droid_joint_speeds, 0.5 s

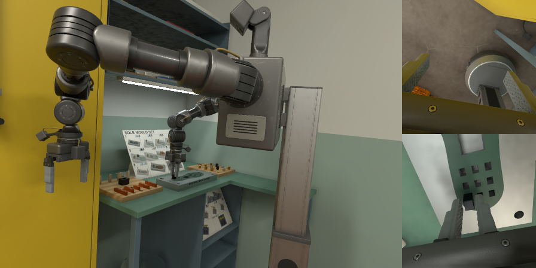R joints 83 42 -111 100 -65 -9 73, 485 -314 61, 0 0 -100, -96 28 0, 20. L joints 101 45 -118 99 -69 5 143, 519 362 170, 0 0 -100, 0 -100 0, 110. Torso joints 868. Base. Camera -79 934 409, 32 -94 -9, -94 -33 8

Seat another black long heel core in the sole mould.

[0.13, 0.15, -0.04, 0.09, -0.07, 0.06, -0.05, 0.82, 0.00, 0.00, 0.00, 0.00, 0.00, 0.00, 0.00, 0.00, -0.002, 0.000, 0.000, 0.000]
